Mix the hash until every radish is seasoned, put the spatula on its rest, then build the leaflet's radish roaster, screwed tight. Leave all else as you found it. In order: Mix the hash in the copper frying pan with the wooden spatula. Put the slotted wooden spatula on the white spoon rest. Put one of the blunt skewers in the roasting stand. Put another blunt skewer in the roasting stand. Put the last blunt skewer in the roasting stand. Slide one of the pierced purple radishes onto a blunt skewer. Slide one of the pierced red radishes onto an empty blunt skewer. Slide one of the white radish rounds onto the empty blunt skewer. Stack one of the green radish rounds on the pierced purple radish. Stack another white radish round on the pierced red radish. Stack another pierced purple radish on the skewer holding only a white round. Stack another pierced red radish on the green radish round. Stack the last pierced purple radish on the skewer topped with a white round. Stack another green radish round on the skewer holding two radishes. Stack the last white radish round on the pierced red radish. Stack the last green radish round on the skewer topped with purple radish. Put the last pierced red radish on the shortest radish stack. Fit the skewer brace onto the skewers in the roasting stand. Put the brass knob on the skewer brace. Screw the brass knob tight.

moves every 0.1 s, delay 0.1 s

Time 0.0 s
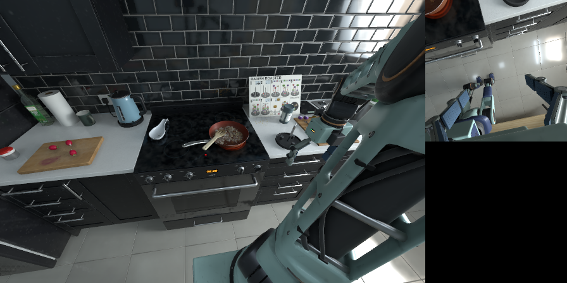C542 R588610339500600499599500513138e542505272

hold
R500497500
R500491500e500491500
R500485500e501484500
R500485500e501483501
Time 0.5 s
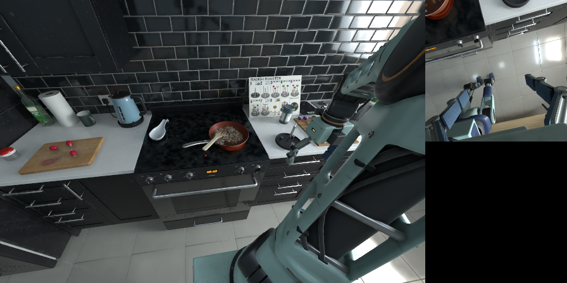C542 R588609339500600499599500513138e542506272

R500492500e500490501
hold
R500500500
hold
